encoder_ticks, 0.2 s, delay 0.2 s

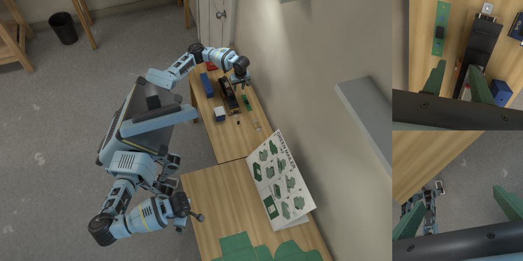R joints 42 113 12 119 121 -98 31, 349 -421 270, 0 0 -100, 0 -100 0, 110. L joints 105 70 -60 101 87 -106 -34, 483 437 133, 1 0 -100, -89 -45 -1, 38. Torso joints 351. Base. Camera 535 -773 1645, -14 50 -86, 98 20 -4
2521,3332,2184,3400,3427,934,2404,110,3242,2847,1369,3202,3042,846,1662,38,351,0,0,2048

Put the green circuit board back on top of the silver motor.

2522,3331,2183,3401,3426,934,2404,110,3176,2753,1312,3056,2950,965,1598,38,351,0,0,2048
